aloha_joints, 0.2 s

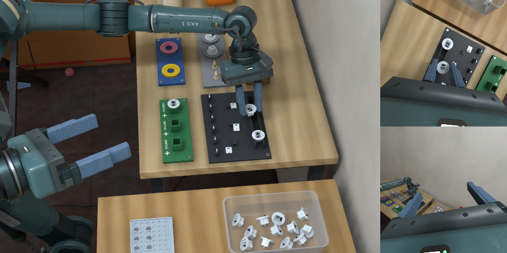R joints 55 74 -11 140 -104 50 14, 401 -185 1280, 81 59 -7, 57 -74 37, 110. L joints 59 34 -43 59 -107 85 -56, 611 279 865, 15 -36 -92, -93 -38 -1, 29. Torso joints 374. Base. Camera 592 -748 1946, -8 66 -75, 100 9 -3
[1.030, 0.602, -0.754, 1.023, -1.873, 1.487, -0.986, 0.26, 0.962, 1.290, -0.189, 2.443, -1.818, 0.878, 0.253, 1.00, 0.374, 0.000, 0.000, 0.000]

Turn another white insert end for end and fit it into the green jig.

[0.896, 0.695, -0.700, 1.319, -1.975, 1.424, -0.506, 0.21, 0.964, 1.290, -0.190, 2.442, -1.818, 0.880, 0.253, 1.00, 0.374, 0.000, 0.000, 0.000]
